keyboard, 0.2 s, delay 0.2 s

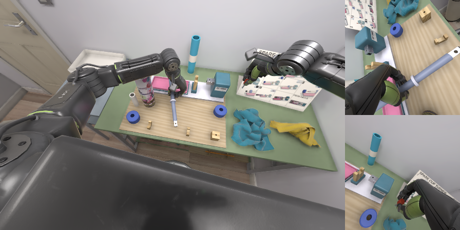R 317 405 381, -5 100 2, 26 -1 96, 8, tips 15 36 124, 23 59 125, 6 60 124, -10 43 56, -22 41 51. L 1 543 415, -43 90 6, -90 -42 -12, 14, tips 15 -31 124, 24 -60 125, 6 -60 125, -10 -43 56, -22 -42 51. Base. Head 14 62. Camera 1399, 0 88 47, 100 0 0

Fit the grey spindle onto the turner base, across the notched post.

R> x8 L> r6 w15 q8 l1 x14
